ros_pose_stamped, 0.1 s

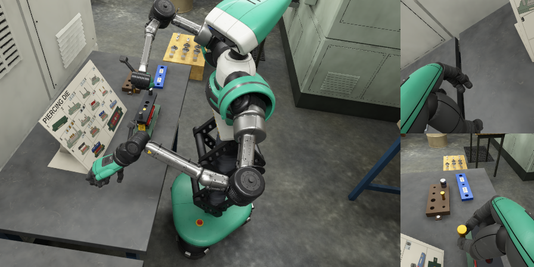R 419 -137 1063, 44 -38 -81, -64 -77 1, 0, tips 16 38 124, 16 58 125, 7 45 62, -10 43 55, -22 42 50. L 504 356 1046, 0 -1 -100, -100 0 0, 54, tips 15 -12 124, 24 -81 126, 6 -82 126, -10 -40 66, -21 -39 59. Base. Camera 371 937 1849, -18 -69 -70, -98 15 11
right_pose: {position: {x: 0.4186, y: -0.1374, z: 1.0627}, orientation: {x: 0.895, y: -0.324, z: 0.286, w: 0.107}}
right_gripper: {position: 0.0000}
right_thumb: {thumb_x: 0.0156, thumb_y: 0.0377, thumb_z: 0.1244}
right_index: {index_x: 0.0163, index_y: 0.0575, index_z: 0.1251}
right_middle: {middle_x: 0.0066, middle_y: 0.0448, middle_z: 0.0625}
right_ring: {ring_x: -0.0101, ring_y: 0.0435, ring_z: 0.0553}
right_little: {little_x: -0.0220, little_y: 0.0420, little_z: 0.0504}
left_pose: {position: {x: 0.5038, y: 0.3555, z: 1.0455}, orientation: {x: 0.706, y: -0.708, z: 0.004, w: 0.001}}
left_gripper: {position: 0.0543}
left_thumb: {thumb_x: 0.0149, thumb_y: -0.0120, thumb_z: 0.1245}
left_index: {index_x: 0.0239, index_y: -0.0809, index_z: 0.1257}
left_middle: {middle_x: 0.0059, middle_y: -0.0817, middle_z: 0.1258}
left_ring: {ring_x: -0.0097, ring_y: -0.0399, ring_z: 0.0657}
left_little: {little_x: -0.0215, little_y: -0.0393, little_z: 0.0591}
base: {forward: 0.0000, left: 0.0000, turn_left: 0.000}

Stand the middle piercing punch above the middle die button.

right_pose: {position: {x: 0.4006, y: -0.1230, z: 1.0595}, orientation: {x: 0.895, y: -0.323, z: 0.288, w: 0.110}}
right_thumb: {thumb_x: 0.0163, thumb_y: 0.0477, thumb_z: 0.1211}
right_index: {index_x: 0.0177, index_y: 0.0483, index_z: 0.1219}
right_middle: {middle_x: 0.0066, middle_y: 0.0447, middle_z: 0.0624}
right_ring: {ring_x: -0.0102, ring_y: 0.0437, ring_z: 0.0552}
right_little: {little_x: -0.0216, little_y: 0.0420, little_z: 0.0503}
left_pose: {position: {x: 0.5032, y: 0.3563, z: 1.0455}, orientation: {x: 0.706, y: -0.708, z: 0.004, w: 0.001}}
left_gripper: {position: 0.0544}
left_thumb: {thumb_x: 0.0149, thumb_y: -0.0113, thumb_z: 0.1245}
left_index: {index_x: 0.0239, index_y: -0.0811, index_z: 0.1257}
left_ring: {ring_x: -0.0098, ring_y: -0.0403, ring_z: 0.0658}
left_little: {little_x: -0.0211, little_y: -0.0394, little_z: 0.0587}
base: {forward: 0.0002, left: -0.0001, turn_left: 0.000}
